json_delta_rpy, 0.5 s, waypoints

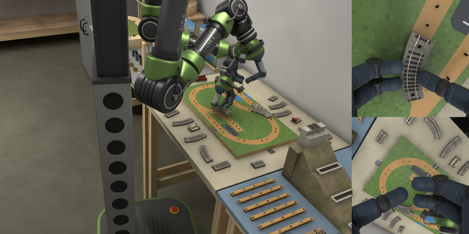R 304 -120 1128, 1 0 -100, -87 50 0, 5, tips 0 -11 129, 12 10 131, -12 10 131. L 318 87 895, 3 -3 -100, -80 -60 -1, 16, tips 0 17 129, 12 -16 131, -12 -16 131. Base. Camera -113 -1082 1663, 17 82 -55, 98 -17 4

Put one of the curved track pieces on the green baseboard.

{"right": {"position": {"x": 0.9, "y": -0.3, "z": -0.3}, "thumb": {"thumb_x": 0.0, "thumb_y": -0.6, "thumb_z": -0.1}, "index": {"index_x": 0.0, "index_y": 0.3, "index_z": -0.2}, "middle": {"middle_x": 0.0, "middle_y": 0.3, "middle_z": -0.2}}, "left": {"position": {"x": -2.4, "y": -2.5, "z": -3.2}, "rotation": {"roll": 0.8, "pitch": 2.9, "yaw": 1.2}, "grip": 0.01, "thumb": {"thumb_x": 0.0, "thumb_y": -6.6, "thumb_z": -3.4}, "index": {"index_x": 0.0, "index_y": 4.5, "index_z": -2.3}, "middle": {"middle_x": 0.0, "middle_y": 5.3, "middle_z": -2.7}}, "base": {"forward": 0.1, "left": 0.0, "turn_left": 0.0}}
